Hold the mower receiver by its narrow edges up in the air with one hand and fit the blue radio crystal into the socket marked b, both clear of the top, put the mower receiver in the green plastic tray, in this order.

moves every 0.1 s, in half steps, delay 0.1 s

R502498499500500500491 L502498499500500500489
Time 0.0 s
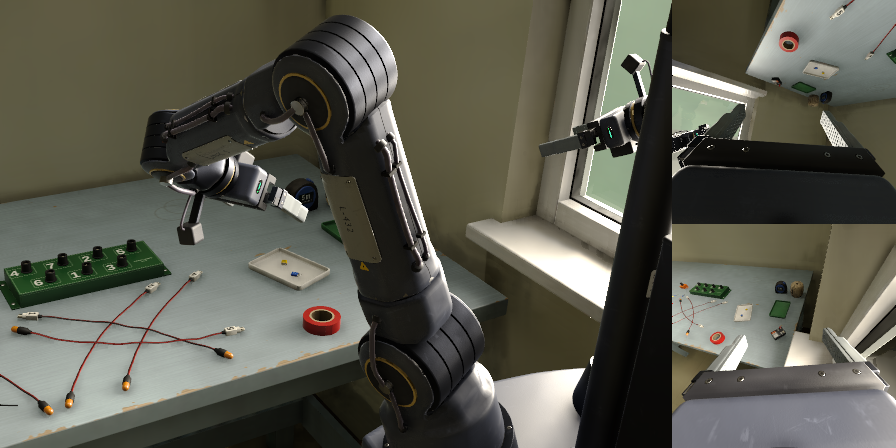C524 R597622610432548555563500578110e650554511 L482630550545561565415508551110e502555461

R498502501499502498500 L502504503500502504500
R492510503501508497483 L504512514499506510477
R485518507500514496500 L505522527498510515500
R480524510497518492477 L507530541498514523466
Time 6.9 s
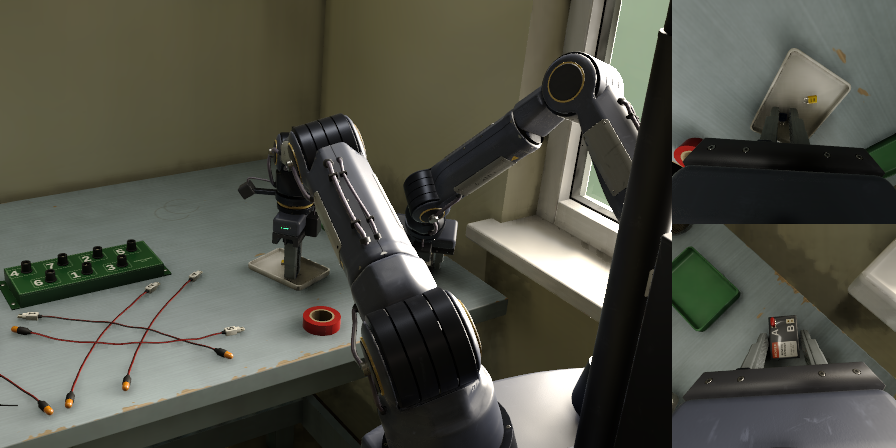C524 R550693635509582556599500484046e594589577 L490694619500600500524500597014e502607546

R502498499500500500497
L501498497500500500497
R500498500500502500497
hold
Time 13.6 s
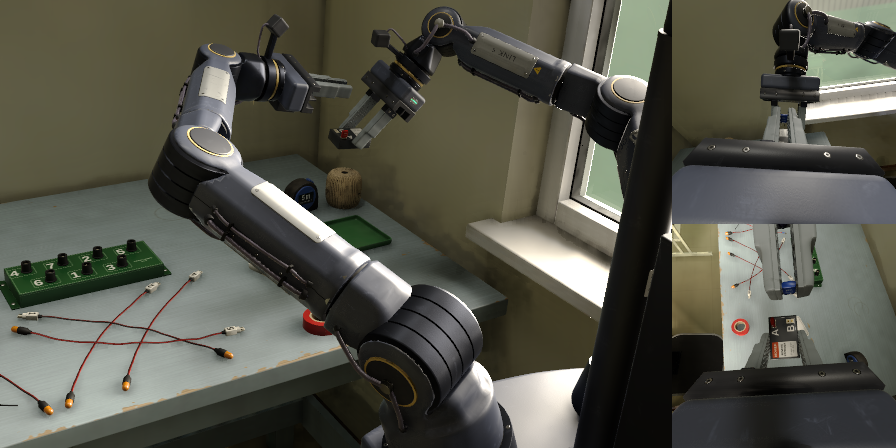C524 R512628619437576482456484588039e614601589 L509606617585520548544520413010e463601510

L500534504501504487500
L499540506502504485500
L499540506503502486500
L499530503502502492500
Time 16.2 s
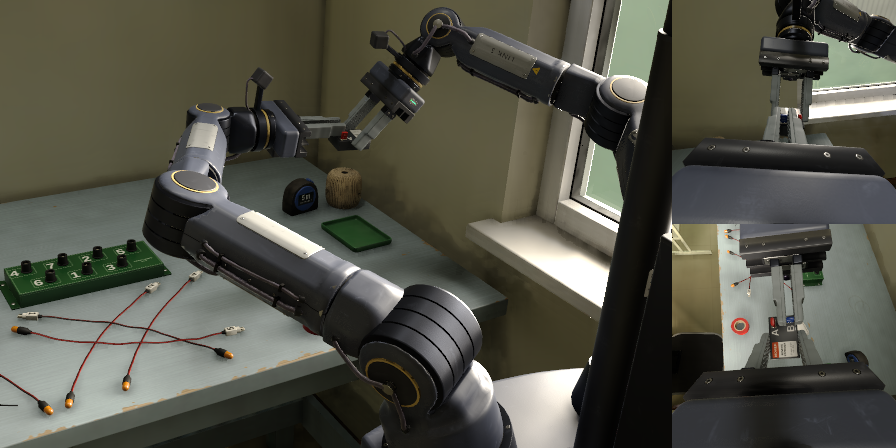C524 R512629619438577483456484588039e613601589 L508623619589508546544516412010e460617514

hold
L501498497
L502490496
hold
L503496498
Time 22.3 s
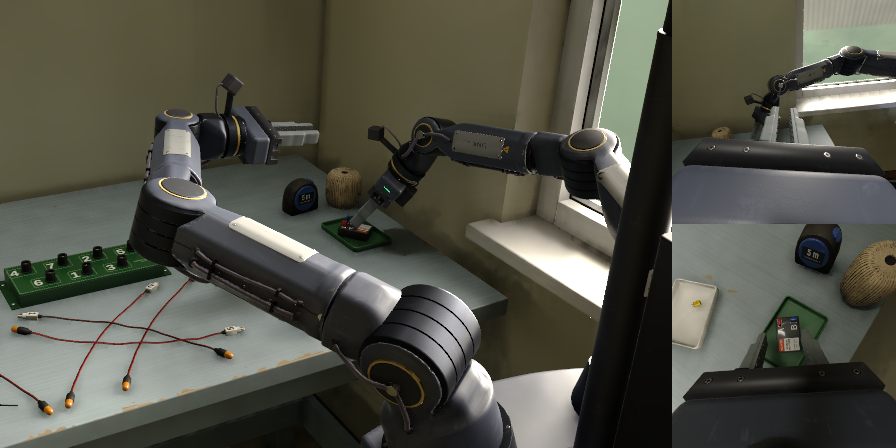C524 R521683660447582521536500593049e608624594 L497625613588509546544516412015e457617508

R524444466
R520452471
R514462477
R509472485
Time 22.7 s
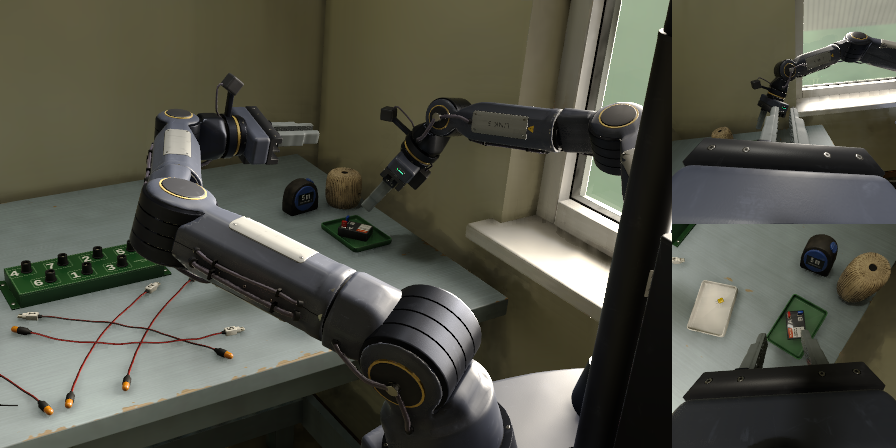C524 R525671654447582521536499593049e617613593 L497625613588509546544516412015e457618508

R506484491
hold
hold
hold
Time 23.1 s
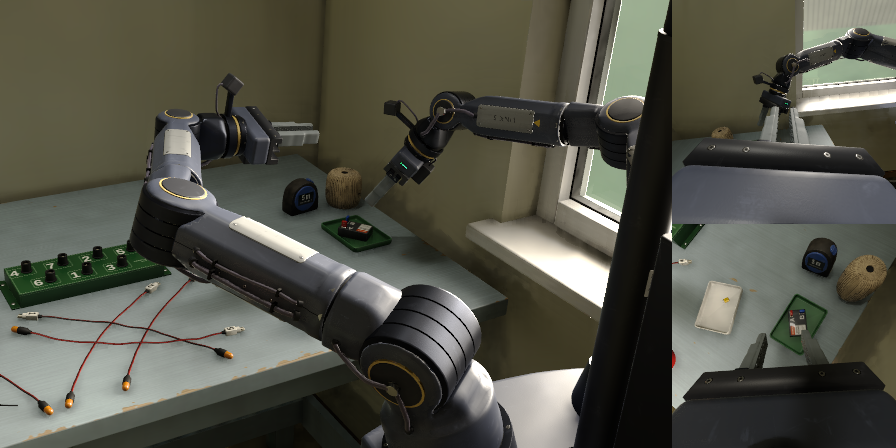C524 R526669652447582520536500593049e619610593 L497625613588509546544516412015e457618509

hold
hold
R502498499
hold
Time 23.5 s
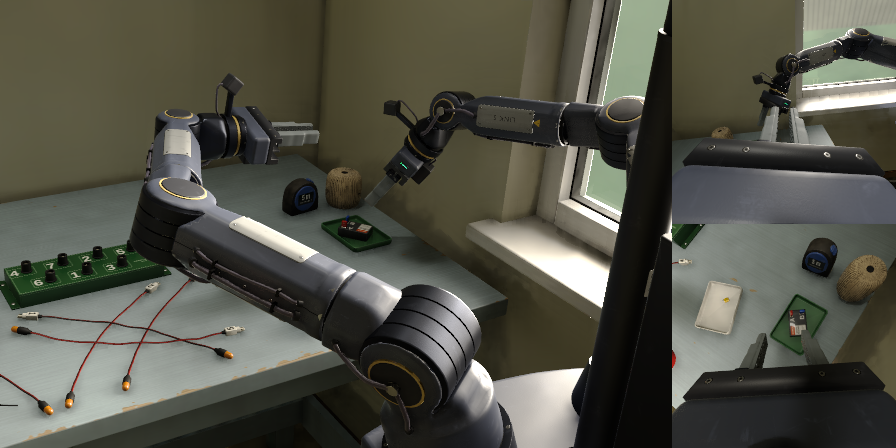C524 R526669652447582520535500593049e619610593 L497625613588509546544516412015e457617508

hold
hold
hold
hold
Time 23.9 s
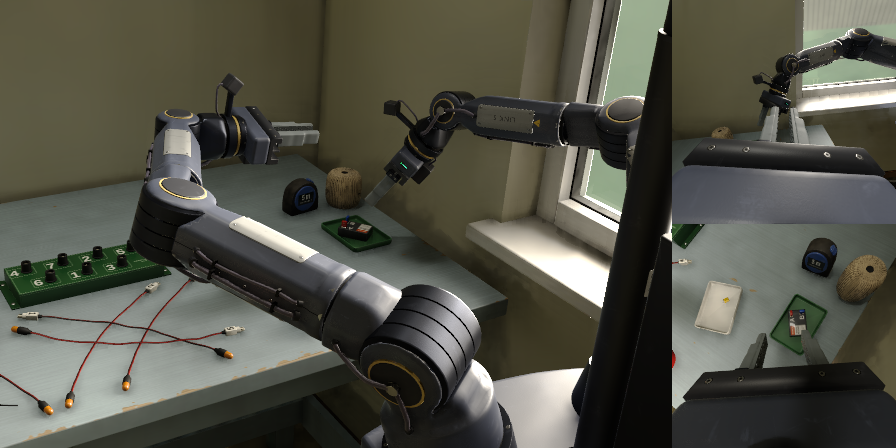C524 R526669652447582520535500593049e619610593 L497625613588509546544516412015e457617508

done
